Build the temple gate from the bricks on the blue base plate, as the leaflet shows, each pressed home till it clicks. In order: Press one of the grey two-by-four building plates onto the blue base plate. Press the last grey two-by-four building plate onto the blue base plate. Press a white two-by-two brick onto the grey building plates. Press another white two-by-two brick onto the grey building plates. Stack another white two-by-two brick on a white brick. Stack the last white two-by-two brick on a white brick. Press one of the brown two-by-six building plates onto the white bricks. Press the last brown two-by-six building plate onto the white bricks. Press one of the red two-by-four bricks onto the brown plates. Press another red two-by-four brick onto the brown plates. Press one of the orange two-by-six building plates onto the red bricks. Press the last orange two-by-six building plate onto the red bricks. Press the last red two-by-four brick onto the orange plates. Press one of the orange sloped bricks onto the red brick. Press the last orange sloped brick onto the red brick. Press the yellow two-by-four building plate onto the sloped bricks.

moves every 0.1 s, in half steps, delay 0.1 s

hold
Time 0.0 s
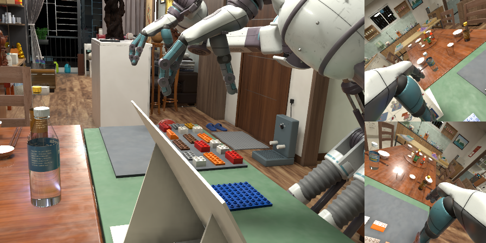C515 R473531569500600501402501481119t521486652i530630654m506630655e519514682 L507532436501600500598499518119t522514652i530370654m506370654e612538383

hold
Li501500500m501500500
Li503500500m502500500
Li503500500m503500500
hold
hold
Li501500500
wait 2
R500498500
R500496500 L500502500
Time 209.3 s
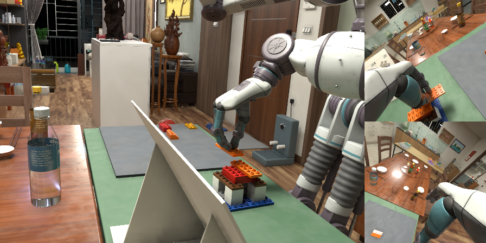C515 R473474570500600501402500481119t521486652i530630654m506630655e531474671 L532571465501600500593499537003t521454653i533432654m510429655e645515403

L505506422
L503518449
L503530475500498500500
L500524492
L500516497
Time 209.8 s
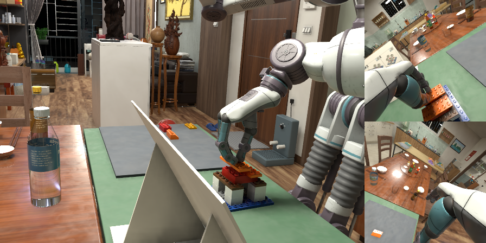C515 R473474570500600501402501481119t521486652i530630654m506630655e531474671 L533575451501600500593499537003t521454653i533432654m510429655e652503396

hold
hold
hold
L500504500
L499506499
L500508500
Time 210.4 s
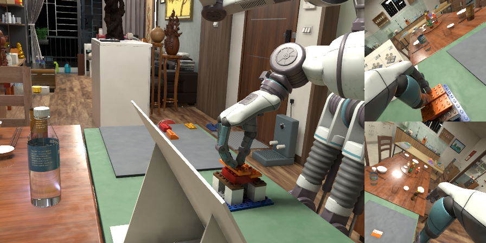C515 R473474570500600501402501481119t521486652i530630654m506630655e531474671 L533576451501600500593499537003t521454653i533432654m510429655e653504396

L500506500
L503510500
L501514499
L501522499501500499500
L501530499
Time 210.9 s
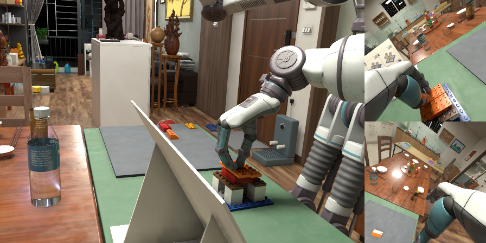C515 R473474570500600501402500481119t521486652i530630654m506630655e531474671 L533578451501600500593499537003t521454653i533433654m510430655e653504397

L503534500
L503534500
hold
hold
L503520500
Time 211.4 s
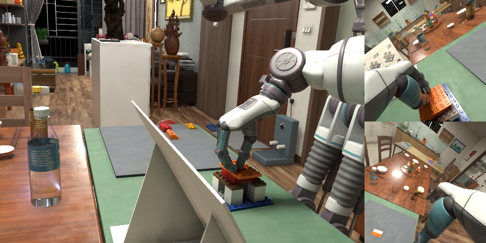C515 R474475570500600501402501481119t521486652i530630654m506630655e531474671 L533579451501600501593499538003t520455653i533433654m510430655e653505397

L503506500
L503502500
hold
hold
hold
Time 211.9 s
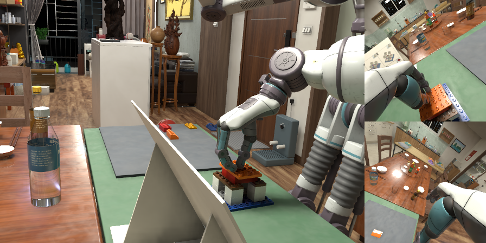C515 R473475570500600501402501481119t521486652i530630654m506630655e531474671 L533578451501600501593498537003t520455653i533433654m510430655e653505397

hold
hold
L500502500
L500500500t502489497i500504499m499505497
Lt501497499i500498500m499500499
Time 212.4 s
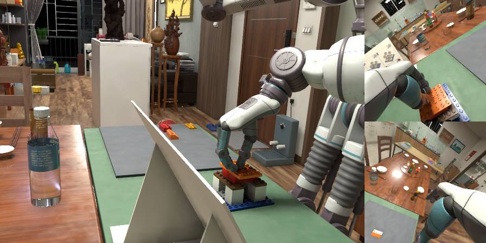C515 R473474570500600501402500481119t521486652i530630654m506630655e531474671 L533578451502600501593498537003t521455653i533433654m510430655e653505397

L500498500t501503500i501494500m499497499
Lt501504500i500493500m500496500
L499496499
L500494500
L500488503
L496478518
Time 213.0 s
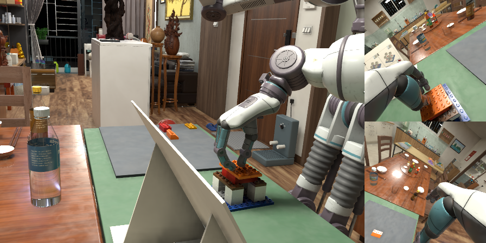C515 R473474570500600501402500481119t521486652i530630654m506630655e531474671 L533577451502600501593498537012t522458653i533426654m509426655e653504397

L487470538i500501500e474520511
L476478566e457548528
L468492587e445574546
L465504602e436586560
L464506606e433584569
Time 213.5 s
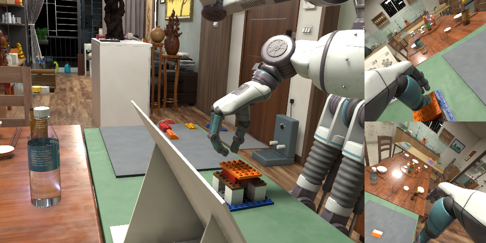C515 R473474570500600501402500481119t521486652i530630654m506630655e531474671 L529572463501600501593498537012t522458653i533426654m509426655e645513402

L461506606e430578575
L464508606e430570577
L464510606e432564579
L463508604e430556580
L463508604e432550582
